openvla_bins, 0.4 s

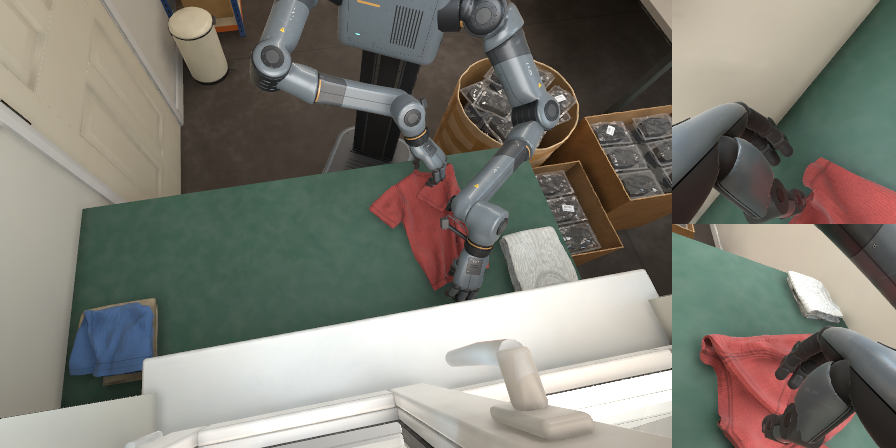R 267 -160 1024, -4 37 93, 80 56 -20, 40, tips 17 18 123, 26 75 125, 6 75 125, -15 75 121. L 313 158 926, -1 38 92, 16 -91 38, 38, tips 17 -20 123, 26 -74 125, 6 -74 124, -15 -74 121. Base. Camera 974, 1 -38 -93

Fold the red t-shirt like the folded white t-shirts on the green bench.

87 145 120 130 117 94 111 128 128 128 128 128 128 128 128 128 128 128 128 123 123 119 127 147 173 102 128 128 128 128 128 128 128 128 128 128 128 128 128 128 128
